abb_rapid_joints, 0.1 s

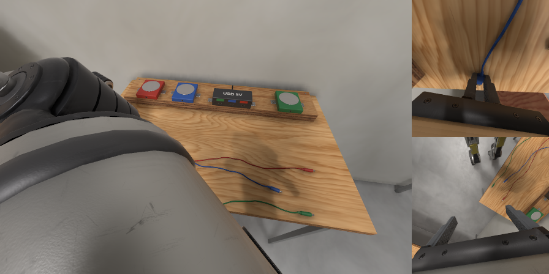R joints 151 29 -118 89 -39 99 -129, 379 -139 478, 0 0 -100, 0 100 0, 110. L joints 112 132 -127 88 -126 68 -90, 49 693 15, -16 30 -94, -88 -48 0, 16. Torso joints 463. Base. Head 53 52. Camera 85 60 509, 37 49 -79, 80 -60 0
T_ROB_R: MoveAbsJ [150.8,28.7,-118.3,88.9,-39.4,98.7,-129.4], vmax, fine, tool0;
T_ROB_R: g_MoveTo 110.0;
T_ROB_L: MoveAbsJ [111.7,132.0,-127.0,87.8,-125.7,67.9,-90.4], vmax, fine, tool0;
T_ROB_L: g_MoveTo 15.9;
Set_torso [462.9];
Set_base [0.0,0.0,0.0];
Set_head [52.8,51.9];

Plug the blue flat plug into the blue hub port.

T_ROB_R: MoveAbsJ [150.8,28.8,-118.3,89.1,-39.5,98.6,-129.4], vmax, fine, tool0;
T_ROB_L: MoveAbsJ [111.3,132.6,-125.3,89.0,-125.8,69.1,-91.2], vmax, fine, tool0;
T_ROB_L: g_MoveTo 0.0;
Set_base [-0.2,0.0,0.0];
